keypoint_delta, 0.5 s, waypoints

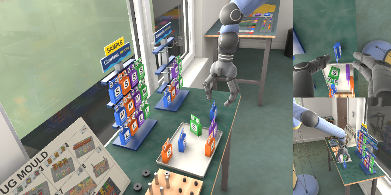R 258 577 912, -14 98 -10, 78 5 -63, 65, tips 0 -45 176, 15 43 178, -15 43 178. Base. Camera 692, -6 50 86, 99 13 0

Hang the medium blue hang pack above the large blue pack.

R587534477424442537363474485t500499500i500501500m500501500 B500500500
